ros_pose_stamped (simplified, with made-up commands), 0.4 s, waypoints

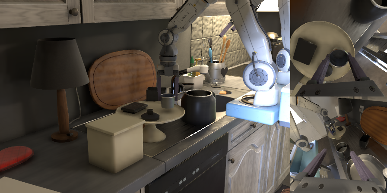R 602 -210 396, 10 83 -54, 85 -36 -38, 80. L 617 269 163, 0 0 -100, -77 -64 0, 55. Camera -115 1287 521, 62 -74 -27, -77 -64 -1
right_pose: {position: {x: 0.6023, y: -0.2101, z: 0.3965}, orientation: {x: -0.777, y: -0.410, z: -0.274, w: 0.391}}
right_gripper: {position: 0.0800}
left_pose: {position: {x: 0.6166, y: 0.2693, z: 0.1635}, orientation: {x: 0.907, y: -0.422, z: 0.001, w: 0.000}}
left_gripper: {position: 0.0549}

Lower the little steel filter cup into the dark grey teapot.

right_pose: {position: {x: 0.6022, y: -0.2103, z: 0.3965}, orientation: {x: -0.777, y: -0.410, z: -0.274, w: 0.391}}
left_pose: {position: {x: 0.6199, y: 0.1093, z: 0.1909}, orientation: {x: 0.906, y: -0.422, z: 0.001, w: 0.001}}
left_gripper: {position: 0.0480}
